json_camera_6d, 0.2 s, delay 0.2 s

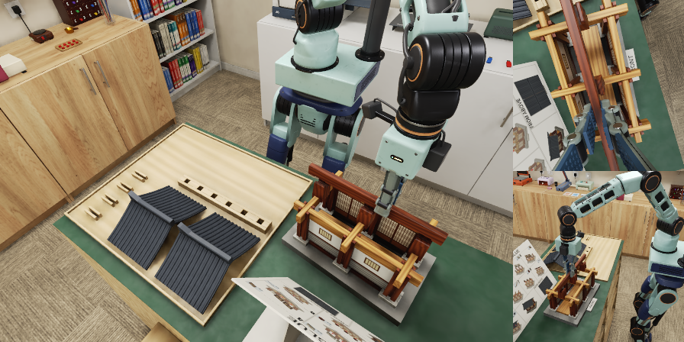R 243 60 584, 6 69 72, 66 -57 49, 11. Base. Camera 691, -6 -69 -72
{"arm": {"position": [0.243, 0.060, 0.584], "rotation": [-0.747, -0.450, 0.489, 0.662, -0.566, 0.491], "gripper": 0.011}, "base": [0.000, 0.000, 0.000]}

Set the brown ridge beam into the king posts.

{"arm": {"position": [0.244, 0.063, 0.585], "rotation": [-0.749, -0.449, 0.487, 0.660, -0.567, 0.493], "gripper": 0.000}, "base": [0.000, 0.000, 0.000]}
